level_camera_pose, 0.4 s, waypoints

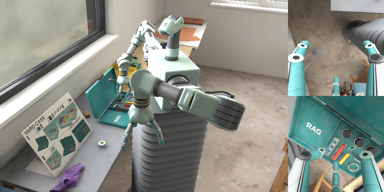R -118 955 1596, -2 99 -14, 26 14 95, 44, tips 0 -30 147, 26 15 147, -26 15 147. L 9 631 748, 0 100 0, -26 0 97, 142, tips 0 82 147, 71 -41 147, -71 -41 147. Base. Camera 1079, 2 52 86, 100 -4 0
R471739649498599486526514595044t500500500i500500500m500500500 L502658437500600500474500597142t500500500i500500500m500500500 B500500500

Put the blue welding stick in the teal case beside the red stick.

R443707631495592462509538592045i501500500
